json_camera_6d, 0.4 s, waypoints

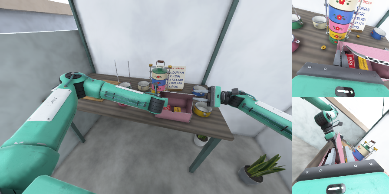R 276 -12 549, -98 -11 16, 13 -98 12, 32. L 87 15 657, 19 -10 98, 98 11 -18, 2. Base. Camera 536, 0 -80 -60
{"right": {"position": [0.276, -0.012, 0.549], "rotation": [-0.143, -0.137, -0.980, 0.128, -0.985, 0.119], "gripper": 0.032}, "left": {"position": [0.087, 0.015, 0.657], "rotation": [0.090, -0.989, -0.116, 0.978, 0.110, -0.180], "gripper": 0.002}, "base": [0.000, 0.000, 0.000]}

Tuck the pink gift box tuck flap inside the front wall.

{"right": {"position": [0.276, -0.012, 0.549], "rotation": [-0.144, -0.137, -0.980, 0.128, -0.985, 0.118], "gripper": 0.000}, "left": {"position": [0.087, 0.017, 0.658], "rotation": [0.093, -0.991, -0.101, 0.977, 0.110, -0.183], "gripper": 0.000}, "base": [0.000, 0.000, 0.000]}
